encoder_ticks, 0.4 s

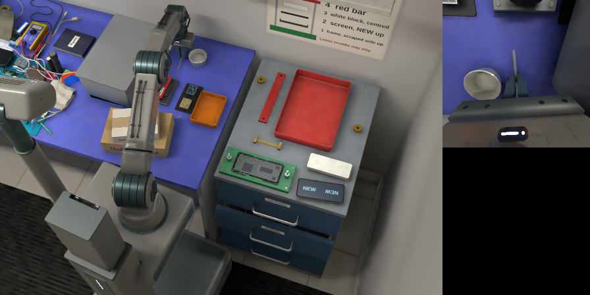R joints -18 63 -2 52 2 64 5, 718 209 17, 0 1 -100, -20 98 1, 5. Torso joints 427. Base. Camera -461 -603 1689, 44 25 -86, 43 -90 -4
1842,2770,2029,2639,2073,2780,2104,5,427,0,0,2048

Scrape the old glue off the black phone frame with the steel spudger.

1841,2770,2029,2643,2072,2777,2105,15,427,0,0,2048
